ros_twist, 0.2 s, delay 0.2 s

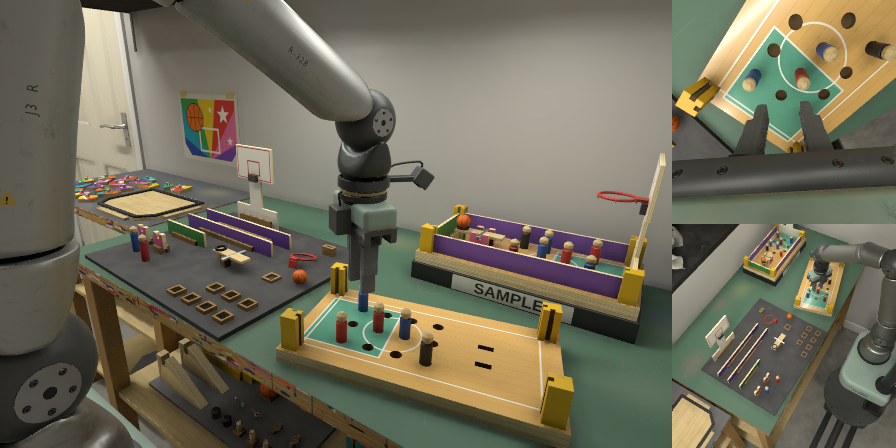R 417 -112 949, 1 0 -100, -53 -85 0, 32. Base. Camera -36 -403 1221, 76 56 -33, 60 -80 1

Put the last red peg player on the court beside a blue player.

twist: {linear: {x: -0.030, y: 0.262, z: 0.004}, angular: {x: 0.00, y: 0.00, z: 0.00}}
gripper: {position: 0.032}
cmd_vel: {linear: {x: 0.000, y: 0.000}, angular: {z: 0.00}}
